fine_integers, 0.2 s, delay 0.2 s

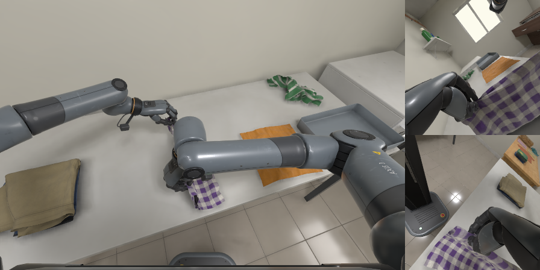R 353 44 968, 12 -37 -92, -27 88 -39, 0, tips 17 46 120, 25 58 124, 6 58 123, -13 55 121. L 612 131 970, 12 -36 -92, -28 88 -38, 0, tips 18 -43 121, 25 -59 124, 6 -58 124, -13 -53 121. Base. Head 0 52. Camera 126 0 1503, 62 0 -78, 0 -100 0
35276,4411,96774,-4550,29784,-6048,0,1670,4578,12037,2455,5847,12403,560,5812,12344,-1327,5480,12085,61213,13052,97007,-4595,29800,-5867,0,1804,-4309,12106,2460,-5917,12444,560,-5796,12442,-1314,-5345,12117,0,0,0,-7,9019

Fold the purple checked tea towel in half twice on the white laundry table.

34253,7125,93880,-4487,29406,-7339,53,2003,6368,11155,2354,4336,11790,560,5377,12197,-1348,5514,12081,60157,15778,94046,-4553,29396,-7206,0,2006,-6205,11176,2360,-4314,11843,560,-4887,12041,-1314,-5250,12118,9,0,-3,-27,9015
